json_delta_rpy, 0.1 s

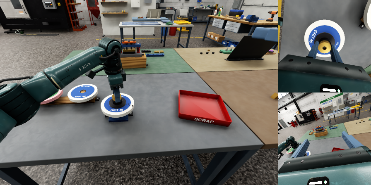R 390 -334 1256, 98 21 -7, 20 -98 -7, 110. L 558 60 976, 0 0 -100, 96 26 0, 38. Base. Head -4 36. Camera 117 -6 1314, 81 -6 -59, -7 -100 0

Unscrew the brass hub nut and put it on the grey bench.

{"left": {"grip": 0.01}}
